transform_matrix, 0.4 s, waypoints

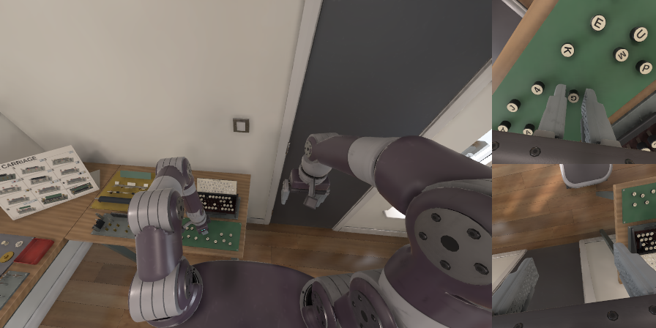R 322 -139 442, 0 0 -100, 0 100 0, 94. L 355 256 27, 0 0 -100, 86 50 0, 22. Base. Camera 21 8 929, 67 6 -74, 9 -100 0
right matrix: -1.000 0.000 -0.002 0.322 0.000 1.000 -0.001 -0.139 0.002 -0.001 -1.000 0.442; gripper: 0.094
left matrix: -0.502 0.865 -0.002 0.355 0.865 0.502 -0.004 0.256 -0.002 -0.003 -1.000 0.027; gripper: 0.022
base: 0.000 0.000 0.000

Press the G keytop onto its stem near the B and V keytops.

right matrix: -1.000 0.000 -0.002 0.321 0.000 1.000 -0.001 -0.139 0.002 -0.001 -1.000 0.442
left matrix: -0.505 0.863 -0.003 0.355 0.863 0.505 -0.004 0.256 -0.002 -0.004 -1.000 0.019; gripper: 0.010
